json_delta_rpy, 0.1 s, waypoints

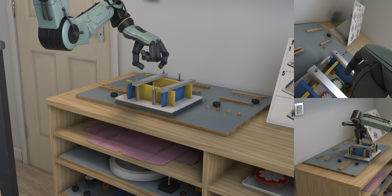R 558 59 143, 4 -13 -99, 38 -92 13, 36, tips 19 18 138, 20 95 139, 8 52 90, -13 49 79. Base. Camera -442 -1012 495, 64 70 -31, 74 -68 0

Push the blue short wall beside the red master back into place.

{"arm": {"position": {"x": 1.1, "y": -1.7, "z": 0.8}, "rotation": {"roll": -3.2, "pitch": -1.7, "yaw": 2.0}, "grip": 0.39, "thumb": {"thumb_x": 0.9, "thumb_y": -6.7, "thumb_z": 9.8}, "index": {"index_x": -1.4, "index_y": 5.7, "index_z": 8.8}, "middle": {"middle_x": 0.0, "middle_y": 0.0, "middle_z": -0.1}, "ring": {"ring_x": 0.0, "ring_y": 0.0, "ring_z": 0.1}}, "base": {"forward": 0.1, "left": 0.0, "turn_left": 0.0}}
